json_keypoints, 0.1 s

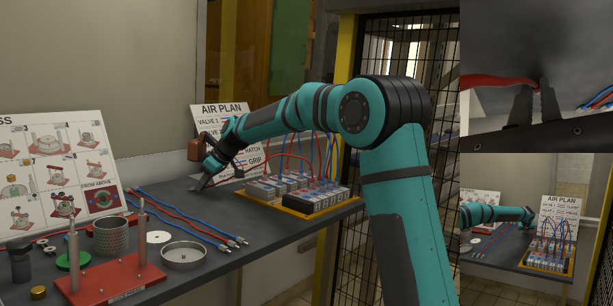R 858 -309 23, 52 15 -84, -28 96 0, 12. Base. Camera 70 540 402, 60 -76 -22, -78 -63 4
{"arm": {"points": [796.0, -327.3, 123.7, 862.9, -324.0, 22.9, 853.9, -293.7, 22.9]}, "base": [0.0, 0.0, 0.000]}

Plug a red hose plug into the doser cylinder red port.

{"arm": {"points": [796.6, -326.7, 130.5, 861.3, -318.7, 29.2, 855.5, -299.1, 29.1]}}
